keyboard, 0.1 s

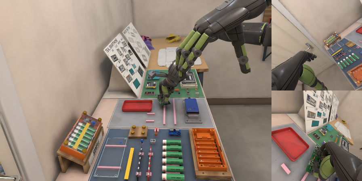R 92 495 938, -11 99 1, -16 -3 99, 12, tips 18 28 106, 17 65 107, 6 44 68, -10 41 61, -22 40 55. L 139 154 411, 0 100 0, 99 0 -12, 96, tips 15 12 123, 21 -106 124, 4 -106 125, -13 -107 122, -28 -104 102. Base. Camera 1368, -3 42 91, 100 7 0

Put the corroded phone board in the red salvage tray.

R> a3 q2 x2
